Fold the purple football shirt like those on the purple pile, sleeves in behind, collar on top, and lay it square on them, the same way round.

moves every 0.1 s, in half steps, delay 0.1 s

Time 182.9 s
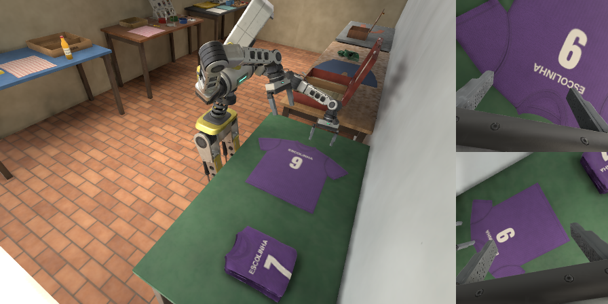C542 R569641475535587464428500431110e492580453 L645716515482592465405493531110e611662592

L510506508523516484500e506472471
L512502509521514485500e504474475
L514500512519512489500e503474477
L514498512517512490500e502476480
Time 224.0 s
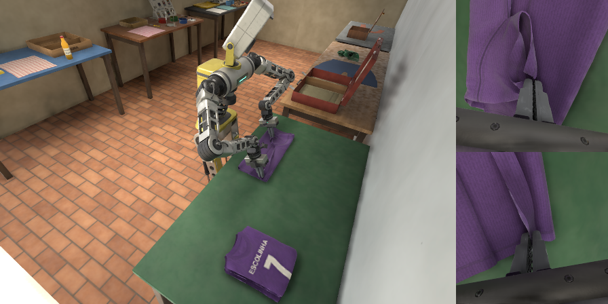C542 R558739466536591479578458453004e491662430 L585738553536591479422541547002e604667622

hold
hold
hold
R499496498498500501529 L500498500500500500531
R497492499 L498496501
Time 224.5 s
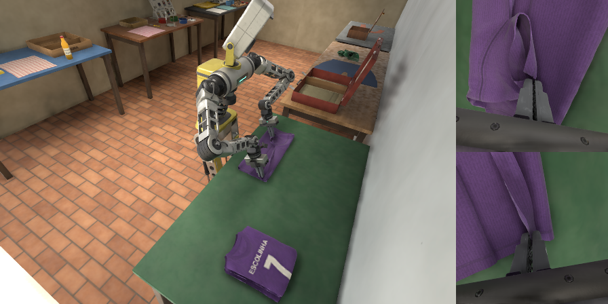C542 R558738466536591479578458453004e491662430 L584737553536591479422542547002e604667622

R497492502 L497494502501498502500
R495496503501500502500 L495494503502498503500
R491494505503500505500 L491492505503500505500
R488492507505498509500 L490490506504500507500
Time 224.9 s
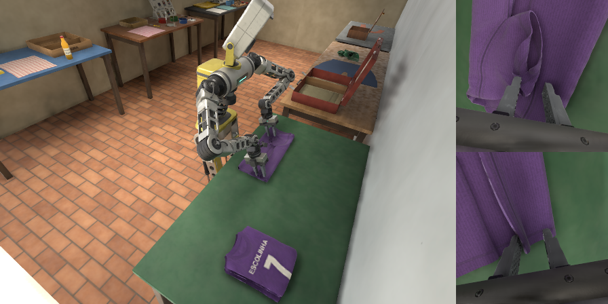C542 R557737467535591479578459453033e491661430 L584736554535592480421540546033e604667622

R486486508507500512500 L490484506506500510500
R486482508508500514500 L490482506508500514500
R492486507 L493488504
L497496502502500503500
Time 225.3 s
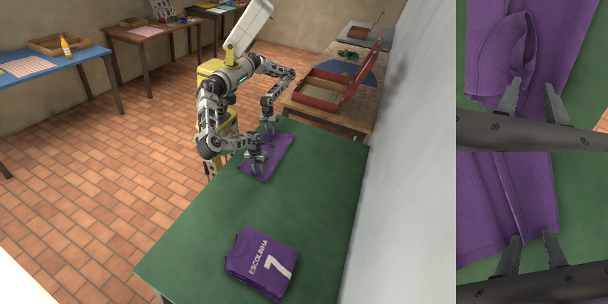C542 R554734468527595484582468452033e491659429 L581733555527595484418531548033e605664622

R498500501
hold
L502500499
hold
R501500502502502503540 L501500497503500505540
R501496506503502505540 L503502493508502514540
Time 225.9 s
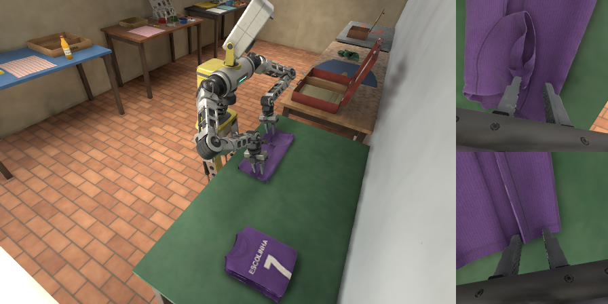C542 R554733468527595484582469452033e491658429 L581733555527595485418531548033e605664622

R503494510504500507540 L506504490513502522540
R502492511505500509537 L505508485515500526540
R503492512506500510500 L505514485515500526537
R504492514506500510500 L503522489513500522500
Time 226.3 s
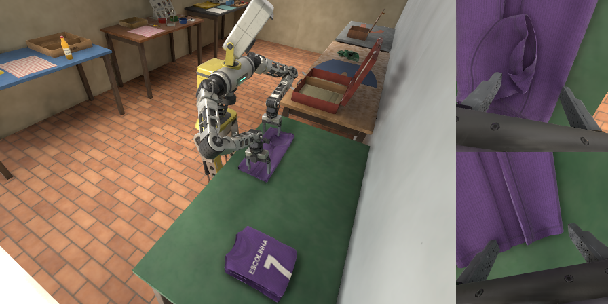C542 R554732470522597487583475450110e493658429 L582734553512599493415514551102e607662619

R502492515506500510500 L498522497509500515500
R501492518506500510500 L489516504505500509500
R502494520505500509500 L481510511503500505500
R504498519505500509500 L474506515
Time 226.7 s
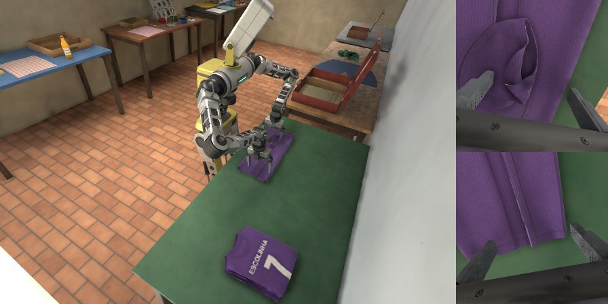C542 R555731474514599491585484449110e497657430 L582738552500600501414500551110e608662615

R505500520505500509500 L472504519
R504500523504500507500 L470502520e498502508
R503500524504500507500e525500506 L467500519e497502507
R503500521504500507500 L469500518e495506508
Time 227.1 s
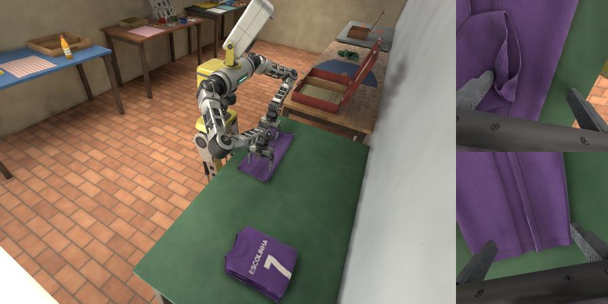C542 R556730478508600495586491449110e502658431 L575739556499600501414498551110e607664617

R504500523504500507500 L469500518e495508508
R505500525504500507500 L471500517e496508505
R505500525503500505500 L476496514
R504500523503500505500 L484492512
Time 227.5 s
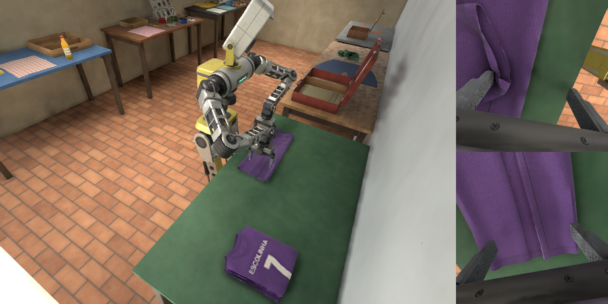C542 R557730483502600498586497449110e508659433 L569739560499600501414499551110e606665618

R503500521 L495482508
R506500522503500501500 L508470505
R505500520 L524464502499500498500
R505502520 L545468501498500497500
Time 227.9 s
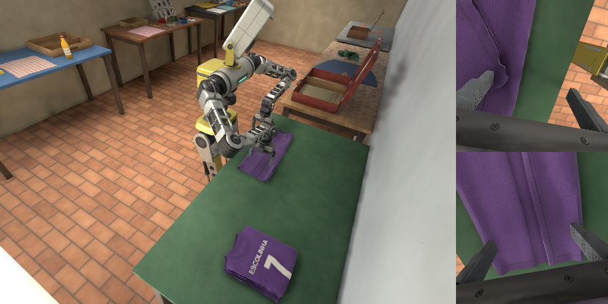C542 R558730488500600500586500449110e512660435 L567735562499600501414498551110e606664620

R504504519 L565476503
R505506516 L584488504
R505506516 L591498504
R505504513 L590504502
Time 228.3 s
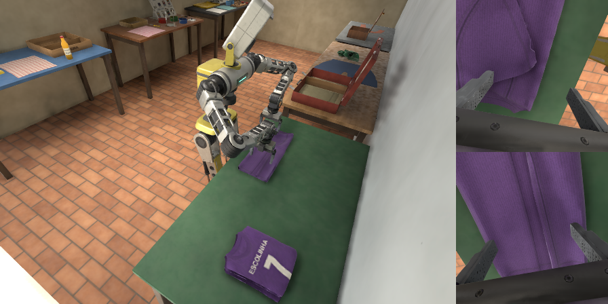C542 R559731493500600500586500449110e515662437 L581729562500600500414500551110e606656627

R504504511 L576510499
R503506510 L558514496
R502504508 L534514494
L512506497
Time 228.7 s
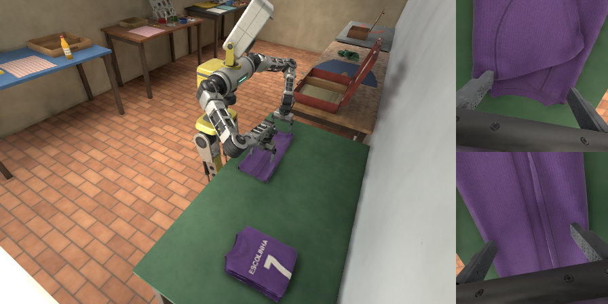C542 R560732495500600500586500449110e517663439 L598731562500600500414500551110e605653630

hold
hold
hold
R500512500 L498514501
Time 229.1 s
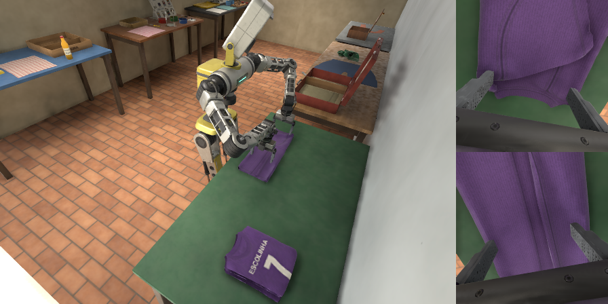C542 R560732496500600500586500449110e517663439 L599732562500600500414500551110e605653629

R500524500 L498526501
R500528500 L497530502e501506495
R499526498498500501500 L497528502
R497516499 L498516501
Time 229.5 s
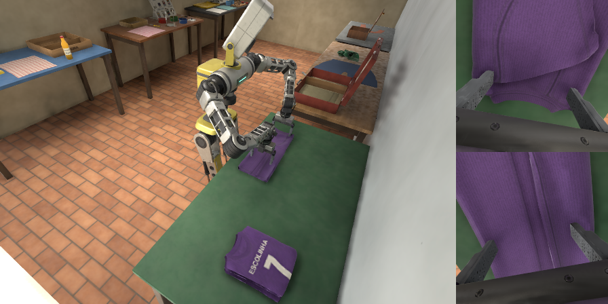C542 R560736496500600500586500449110e517665440 L599736562500600500414500551110e606654628

R500506500
L502500499
hold
L500500500
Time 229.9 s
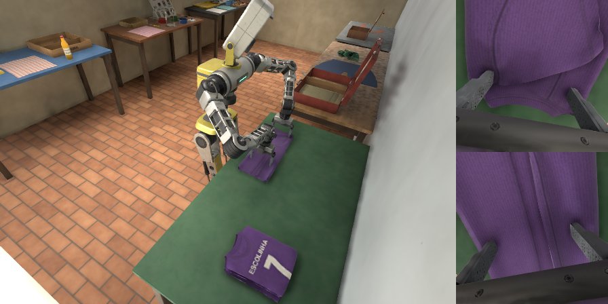C542 R560739496499600499586500449110e517666440 L599739562500600500414500551110e606655628

hold
R500502500 L500502500
R500504500 L500504500
R500504500 L500504500
R500504500 L500506500
R500506500 L500506500
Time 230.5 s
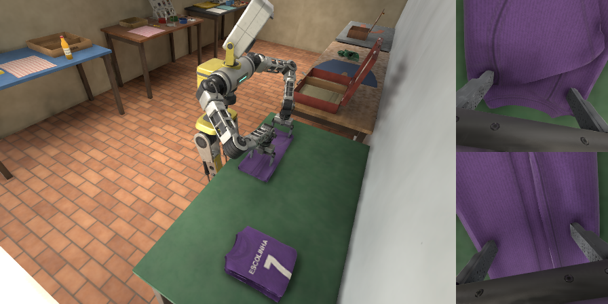C542 R560739496499600499586500449110e517666440 L599739562500600500414500551110e606655628

L500504500
R500504500 L500504500
hold
L500504500
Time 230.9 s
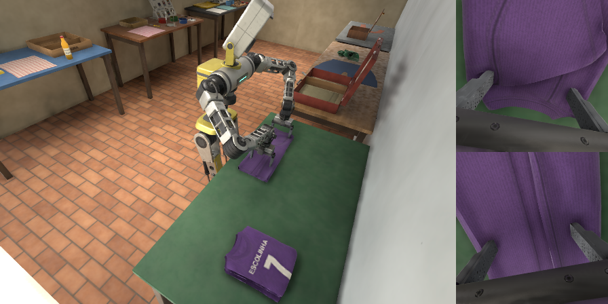C542 R560740495500600499586500449110e517667441 L599740562501600500414501551110e606656628

R498502501
L498504501
R500502500
hold
R500502500
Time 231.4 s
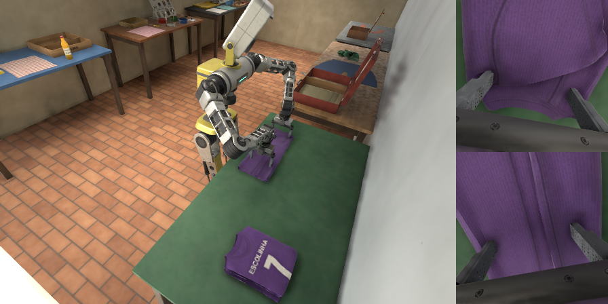C542 R560740496500600499586500449110e517667441 L599740562501600500414501551110e606656628

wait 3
R498502501500502500500 L503504498
R497502502502506499500 L510504494499504503500
R497504502503508501500 L517504490499510503500
R497504502501512502500 L521504485501512502500
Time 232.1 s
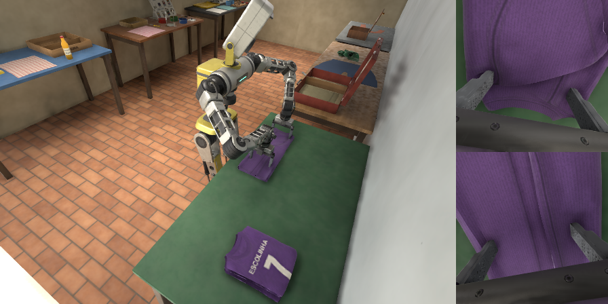C542 R559741496500600500584500446110e517667441 L600740561500600499415500553110e606656627

R494504501500514500500 L523504484501512502500
R492504502500514500500 L525504483501514502500
R492504502500516500500 L525504480501516502500
R493504504501516502500 L528504476501516502500
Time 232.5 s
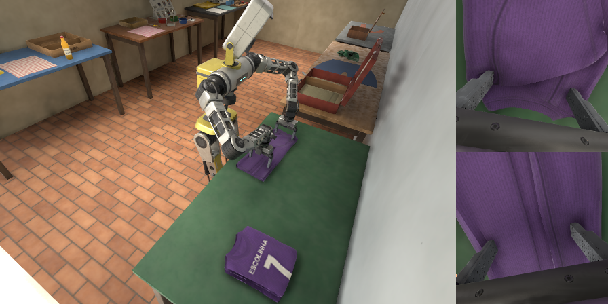C542 R558741497500600500579500439110e516668441 L605740558500600500421500561110e607656624

R491504505501518502500 L530504475500516500500
R491504505500518500500 L529504474500518500500
R491504508500520500500 L529504471501520502500
R492504507501520502500 L530504468501520502500
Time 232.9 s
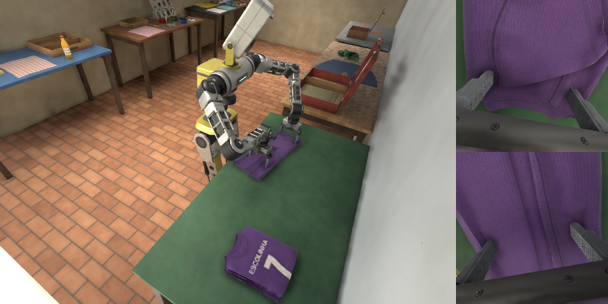C542 R556741498501600500570500429110e514670441 L611740552500600499430500571110e609656619

R494504506501516502500 L524504474501516502500
hold
R497504502498504501500 L503504498
R498504501
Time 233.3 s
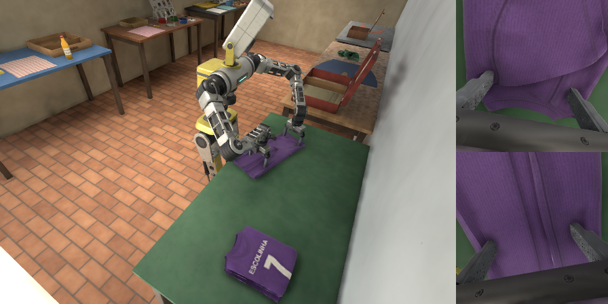C542 R556741499500600500564500423110e514671441 L615740548499600499436500577110e610656614

hold
R500504500501500502500
hold
hold
